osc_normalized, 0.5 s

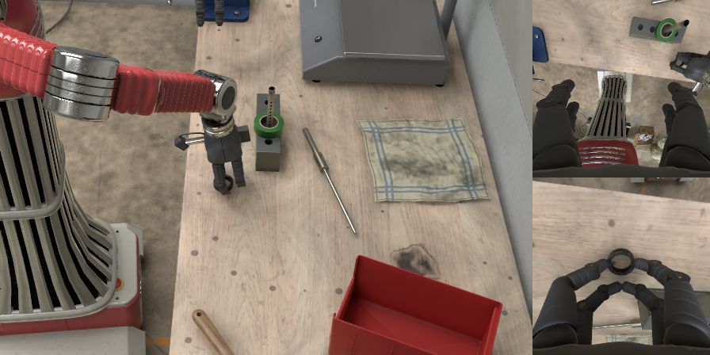R 496 -323 27, 17 0 -99, 0 100 0, 34, tips 18 -25 146, 18 26 146, -18 7 141, -18 -7 141. L 466 -77 294, 0 0 -100, 0 -100 0, 126, tips 18 74 147, 18 -74 147, -18 -74 147, -18 74 147. Camera 373 -1433 1246, 12 67 -73, 99 -12 5

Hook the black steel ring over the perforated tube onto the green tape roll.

[0.139, 0.141, 0.571, 0.000, 0.000, 0.000, 0.69, 0.000, 0.000, 0.000, 0.000, 0.000, 0.000, 0.000, 0.000, 0.000, 0.000, 0.000, 0.000, 0.000, 0.000, 0.000, 0.000, 0.000, 0.000, -1.00, 0.000, 0.000, 0.000, 0.000, 0.000, 0.000, 0.000, 0.000, 0.000, 0.000, 0.000, 0.000]
